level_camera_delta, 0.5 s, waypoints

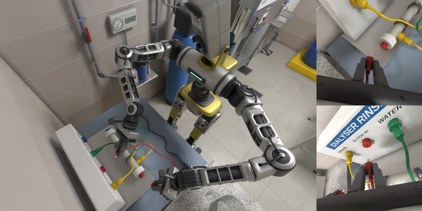R -149 727 247, -33 62 -71, -58 46 67, 19. L 18 777 117, -62 78 1, 33 25 91, 19. Base. Camera 911, 3 82 58, 100 -4 0

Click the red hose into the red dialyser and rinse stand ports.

R500500500500501500481 L490530490492541513481 B501500500
